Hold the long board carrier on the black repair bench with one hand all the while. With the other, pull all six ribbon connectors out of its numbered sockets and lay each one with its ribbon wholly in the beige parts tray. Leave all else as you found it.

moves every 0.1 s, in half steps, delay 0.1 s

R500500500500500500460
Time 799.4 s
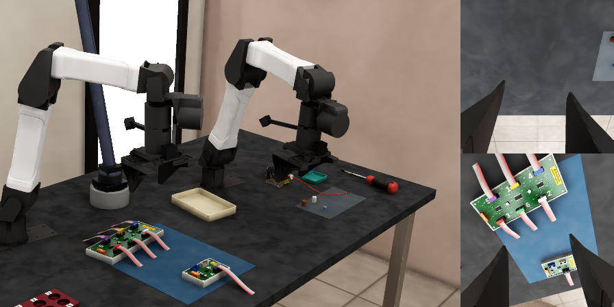C520 R468656622500600501573500568075 L551660662500600499574501567075

R498504499496496501460
R496510501486490505460
R492518500478484506460
R489524501473478509467
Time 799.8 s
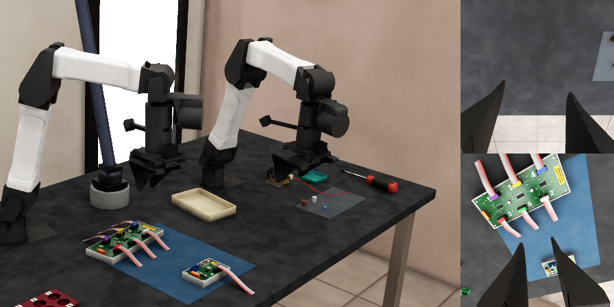C520 R467657622498600495571504571022 L551660662500600499574501567075

R487528501470474510500
R487528501468474512500
R487526501466474511500
R489526501466474509500 L500500500500500500460
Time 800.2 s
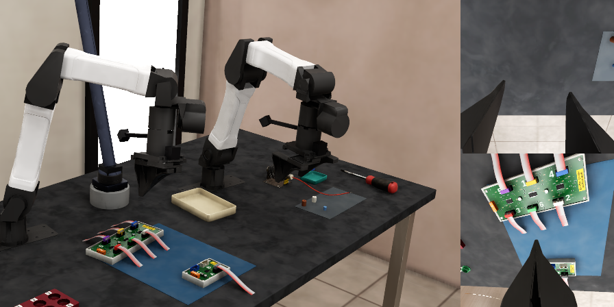C520 R465662623494597475558523578000 L551660662500600499574501567075

R489524501468474510500 L482504491501496502460
R489524501468474510500 L453510475503488505460
R489526501466474511500 L420514457506480510482
R489526501466474509500 L399518445506474514500
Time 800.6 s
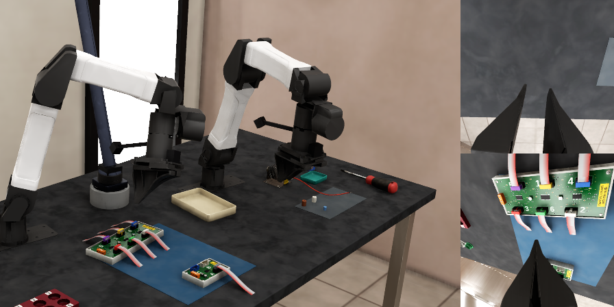C520 R463666623494589455542543580000 L546661659498600500571501571025

R489526501466476509500 L388520440506472514500
R489524501466476509500 L384520439506472514500
R491524502466476509500 L384520439508472515500
R491526504468476510500 L384522439508470517500
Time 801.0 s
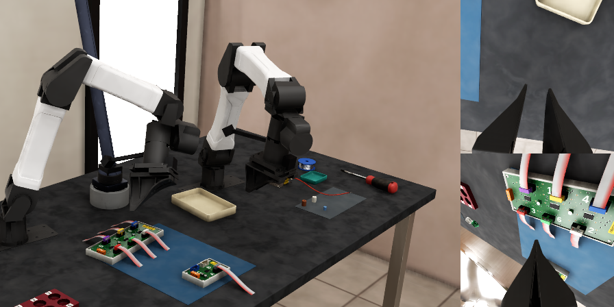C520 R461671623498577436525562574000 L525665648489599503557504582025

R493534502471478509500 L385520437506470514500
R494544500478484506500 L385518437506470514500
R498540501484490504500 L383518437506470514500
L382518439508472517500
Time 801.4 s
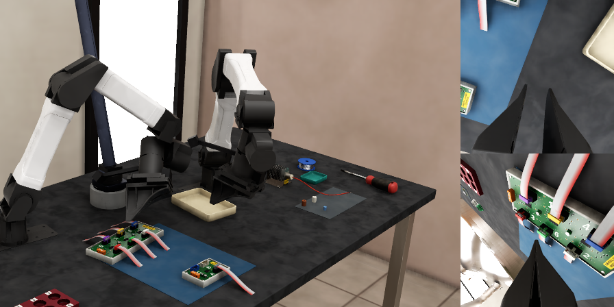C520 R459677624503565424512575565000 L503668637479598504540505592025

R500508500 L385518437508472517500
R501502498 L386518438508472515500
L386520438506470514500
L386520438506470514500
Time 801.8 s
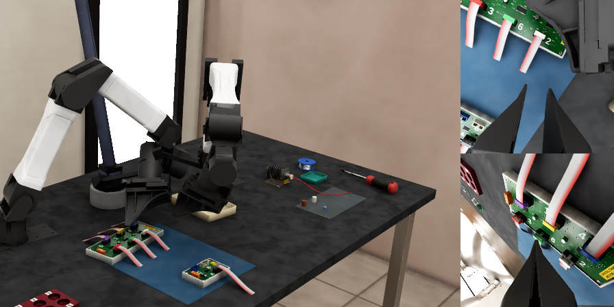C520 R459679624503564423511576564000 L479672623468595503519503598025

L396518442506474514500
L409516452507478512500
L434512467506484510500
L465506484
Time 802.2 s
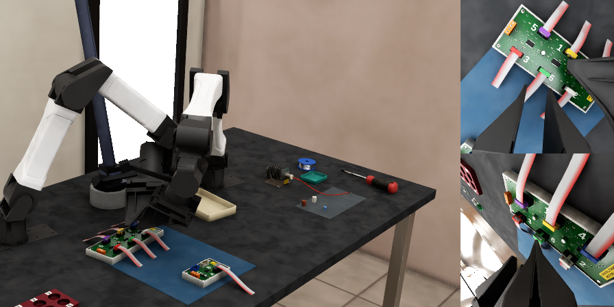C520 R459679624503564423511576564000 L463675615461592502505501600025

hold
hold
R502506499
R507524496499498498500
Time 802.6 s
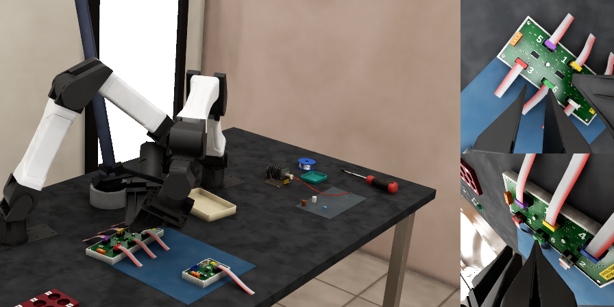C520 R459679624503564423511576564000 L461676614460591501503500600025

R510542494499496496500
R509544496
R506534500501500498500 L495502496
R507524504505502497500 L481504486499496502500
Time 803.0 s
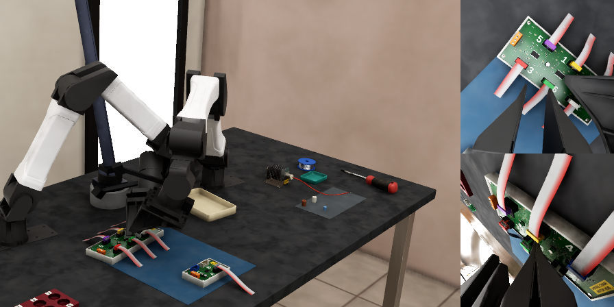C520 R460686623505564423512576564000 L461676614460591501504500600025

R509524513510504492500 L468506479497494503500
R517546530521510485500 L461512477496494505500
R525566544531516477500 L467518478
R530572550534516476500 L476524483499496504500
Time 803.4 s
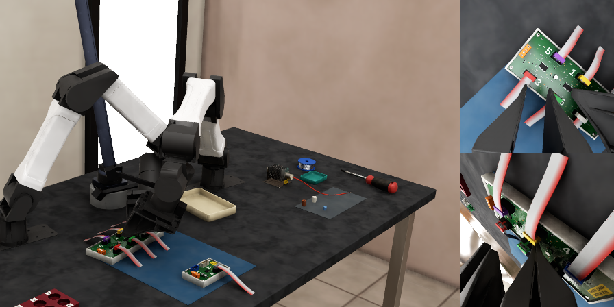C520 R460687624504565424512575565000 L456677610458591499501502600025

R533576553537516473500 L482526489
L489520495
R537574554537518471500
L498504499
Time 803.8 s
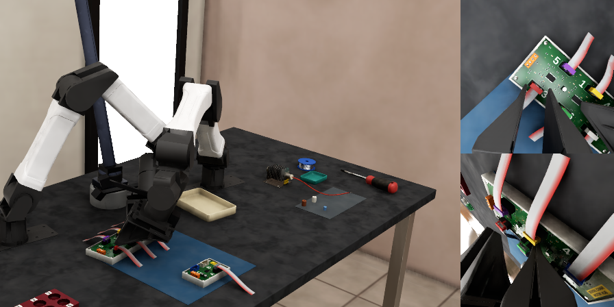C520 R459688624504565424511575565000 L453681608457590497499502600025

hold
L498504499
L496510499
L494516500
L494514500
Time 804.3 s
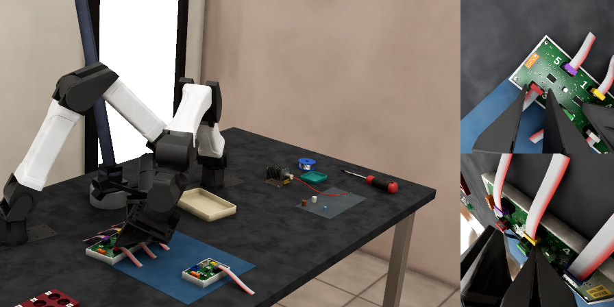C520 R459687624504565424510576565000 L453682608457590498499502600025

hold
hold
L498502499500500500494
hold
